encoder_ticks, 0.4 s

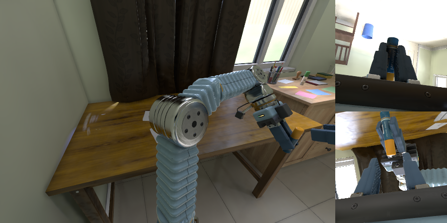R joints -37 29 10 67 29 60 -58, 429 223 957, -6 86 -50, -100 -7 0, 41. L joints 63 -5 43 89 32 91 -94, 425 271 878, 22 -71 -67, 96 30 0, 18. Torso joints 240. Camera -3 88 1167, 23 82 -52, 96 -27 0
1633,2383,2167,2805,2374,2734,1390,41,2769,1990,2536,3064,2417,3080,977,18,240

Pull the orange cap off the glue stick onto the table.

1604,2429,2173,2810,2367,2673,1392,41,2768,1989,2537,3064,2417,3080,977,0,240
